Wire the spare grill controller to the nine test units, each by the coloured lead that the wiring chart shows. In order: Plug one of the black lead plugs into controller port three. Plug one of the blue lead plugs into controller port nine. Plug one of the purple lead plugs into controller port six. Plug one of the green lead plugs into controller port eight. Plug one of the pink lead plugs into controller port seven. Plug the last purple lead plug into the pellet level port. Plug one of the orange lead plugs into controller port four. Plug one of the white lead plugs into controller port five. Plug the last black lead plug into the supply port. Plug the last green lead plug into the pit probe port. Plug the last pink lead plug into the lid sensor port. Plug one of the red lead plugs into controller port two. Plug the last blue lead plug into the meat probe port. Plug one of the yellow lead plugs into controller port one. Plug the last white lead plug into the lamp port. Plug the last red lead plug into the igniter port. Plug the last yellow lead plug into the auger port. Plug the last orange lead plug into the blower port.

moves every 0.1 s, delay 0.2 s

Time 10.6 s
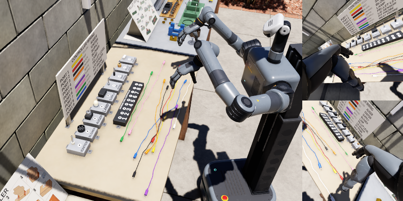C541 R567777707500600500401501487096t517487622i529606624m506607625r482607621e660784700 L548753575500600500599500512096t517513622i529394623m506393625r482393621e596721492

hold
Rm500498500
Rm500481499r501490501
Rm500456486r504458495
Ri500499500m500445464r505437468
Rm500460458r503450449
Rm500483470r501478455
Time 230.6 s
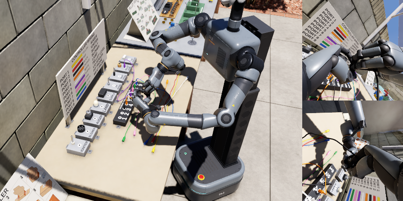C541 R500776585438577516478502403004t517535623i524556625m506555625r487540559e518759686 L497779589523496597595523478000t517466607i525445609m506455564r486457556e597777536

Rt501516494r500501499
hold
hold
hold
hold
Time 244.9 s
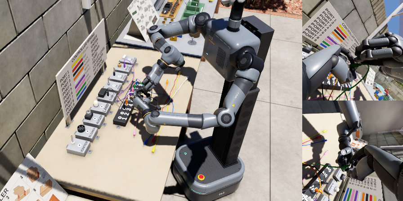C541 R499772585438577516478502402025t517526624i525568625m506568624r487540567e515750687 L497780589523496597595523478000t516466607i525445609m506455564r486457557e597777536

R501506500
hold
hold
hold
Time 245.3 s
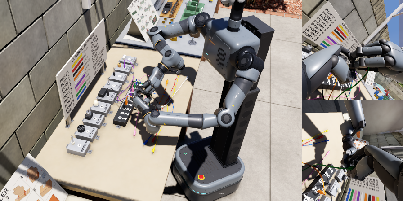C541 R500776585437576515478502402025t517526624i525568625m506568624r487540567e516752688 L497780589523496597595523478000t516466607i525445609m506455564r486457557e597777536

Lt505489495i499510494
hold
hold
R501499500
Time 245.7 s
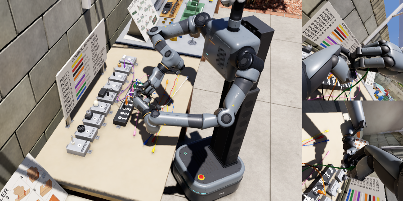C541 R500776585437576515478502402025t517526624i525568625m506568624r487540567e516752688 L497780589523496597595523478000t517466607i525445609m506455564r486457557e597777536

hold
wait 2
Rt500506500i499494500m500495500
hold
Rt500506500i499494500m500495500
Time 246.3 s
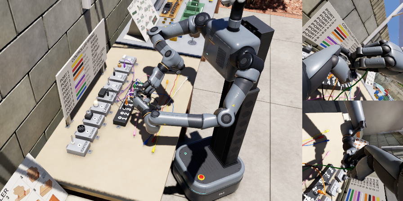C541 R500776585437576515478502402025t517526624i525568625m506567624r487540567e515752688 L497780589523496597595523478000t517466607i525445609m506455564r486457557e597777536

Rt500505500i499494500m500495500
Rt500505500i499494500m500495500
Rt500500499i499493499m500495500
Rt500499499i499492499m500495500
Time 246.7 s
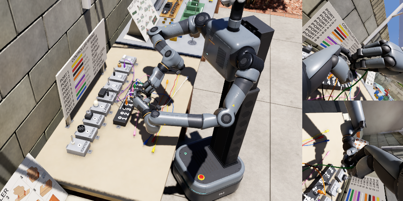C541 R500776585437576515478502402012t517532624i525561625m506561625r487540567e515752688 L497780589523496597595523478000t517466607i525445609m506455564r486457557e597777536

Ri499493499m500495500
R500501500i499493499m500495500
Ri499493499m500499500
Rt501509498i499494498m500497498r500500499
